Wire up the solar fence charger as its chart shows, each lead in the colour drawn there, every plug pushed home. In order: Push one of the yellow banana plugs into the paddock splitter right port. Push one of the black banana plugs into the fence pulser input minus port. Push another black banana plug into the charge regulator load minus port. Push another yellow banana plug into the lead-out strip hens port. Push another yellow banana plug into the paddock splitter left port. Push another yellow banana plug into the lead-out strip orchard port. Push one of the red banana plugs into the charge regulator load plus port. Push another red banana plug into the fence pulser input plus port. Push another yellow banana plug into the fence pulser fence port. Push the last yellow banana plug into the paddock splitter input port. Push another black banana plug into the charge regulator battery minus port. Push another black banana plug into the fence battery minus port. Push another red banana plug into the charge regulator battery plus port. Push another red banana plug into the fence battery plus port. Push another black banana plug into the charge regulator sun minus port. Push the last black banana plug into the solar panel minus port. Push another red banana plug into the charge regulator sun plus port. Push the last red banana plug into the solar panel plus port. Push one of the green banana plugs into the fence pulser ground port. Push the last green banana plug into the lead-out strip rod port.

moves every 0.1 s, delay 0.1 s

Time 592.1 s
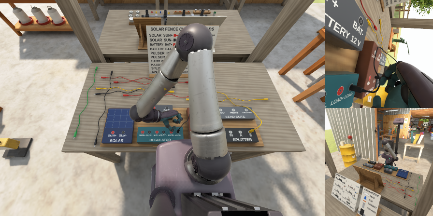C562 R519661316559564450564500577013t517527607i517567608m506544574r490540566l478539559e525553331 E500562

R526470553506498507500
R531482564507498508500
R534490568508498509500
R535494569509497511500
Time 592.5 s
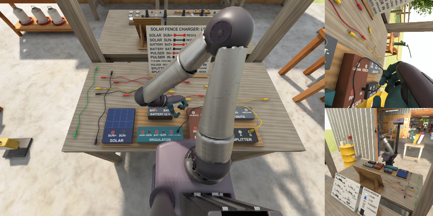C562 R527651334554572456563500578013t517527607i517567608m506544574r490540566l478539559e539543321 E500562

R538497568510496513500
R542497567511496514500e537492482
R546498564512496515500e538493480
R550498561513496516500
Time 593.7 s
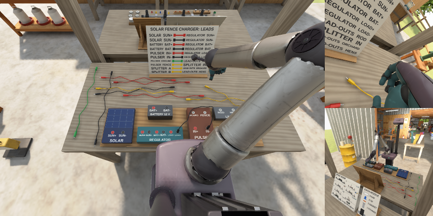C562 R579654390513599491553500585013t517527607i517567608m506544574r490540566l478539559e577545306 E500562

R529564512506498509500e540544522
R514566505505499507500e534545522
R505557501504499506500
R500542499
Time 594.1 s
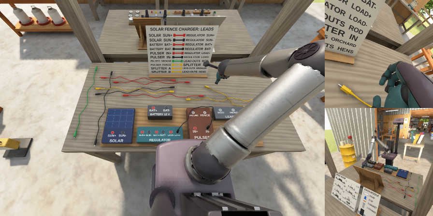C562 R589675395503600498552500586013t517527607i517567608m506544574r490540566l478539559e589559313 E500562

R499525499
R498512499501500501500
R499505499
hold
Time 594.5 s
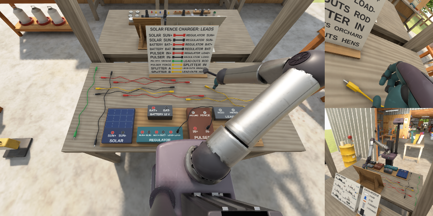C562 R589683395500600500551500586013t517527607i517567608m506544574r490540566l478539559e592564314 E500562

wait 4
R499499499
hold
R498499499
hold
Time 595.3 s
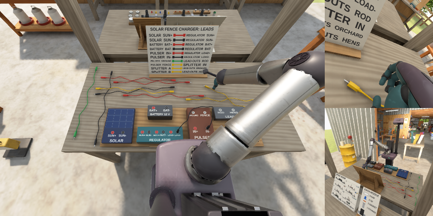C562 R589684395500600500551500586013t517527607i517567608m506544574r490540566l478539559e592564315 E500562

R499499499
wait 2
R496502502
R491506505
R484515509500502500500
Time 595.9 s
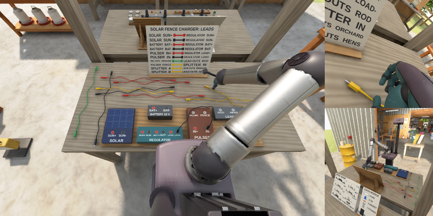C562 R588684396500600500551500586013t517527607i517567608m506544574r490540566l478539559e592565316 E500562

R480523512501503500500
R482530511501503500500
R487532508e504532519
R493526503500502500500e505526513
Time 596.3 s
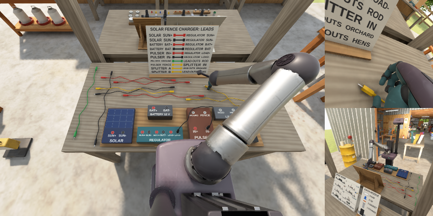C562 R582694399500600500554500584013t517527607i517567608m506544574r490540566l478539559e592574323 E500562

R497518501
R499509500
hold
hold
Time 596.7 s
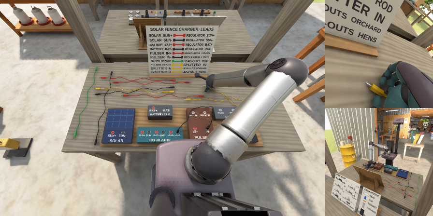C562 R581698400500600500555500584013t517528607i517566607m506544574r490540566l478539559e593578325 E500562

R499501498
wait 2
Rt501504500i501495501
hold
Ri500495500
Rt500502500i500495500
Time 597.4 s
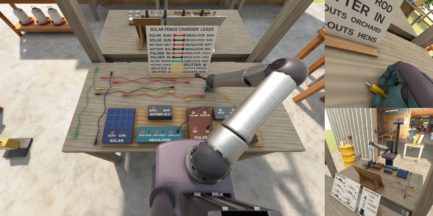C562 R581698400500600500555500584007t518531607i518562608m506544574r490540566l478539559e593578325 E500562

Rt500502500i500495500
Rt500502500
Ri500500501
Rt501508496i502492496m500500499r500500499l500500499
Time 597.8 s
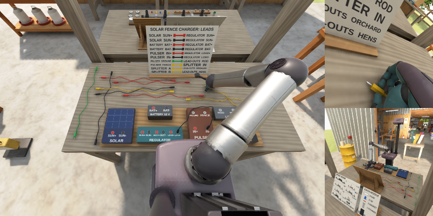C562 R581698400500600500555500584004t518533607i518559608m506544574r490540566l478539559e593578325 E500562

Rt502517490i504484490m501500497r500500497l501500497
Rt503523485i505478484
R500497499t503521486m500500497r500500497l501501497
R500491499t503522486i505478485m500500497r500500497
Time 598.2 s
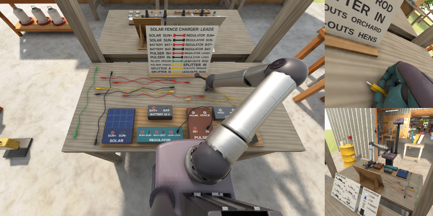C562 R581698400500600500555500584000t518535605i519557606m507544571r490540563l479539556e593578325 E500562

R500482499m500500497l500500498
R500473499m500500497r500500497l500500498
R500469499i505478483m500500497l500500498
R499472499
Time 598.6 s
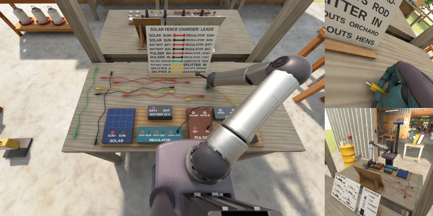C562 R581692400500600500555500584000t518536606i519557608m507544567r490540559l479540554e591572322 E500562

R499480499m500500497r500501498l500501498
hold
hold
Rm500501498r499501499l500501499
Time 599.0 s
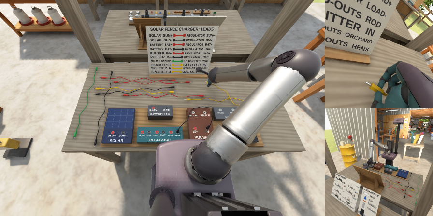C562 R581686400500600500555500584000t518536606i519557608m507544564r490541557l478541552e589568321 E500562

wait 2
Rr500501499
R502497495500500499500e503500496
R507494488499500497500
R515489475496499493500
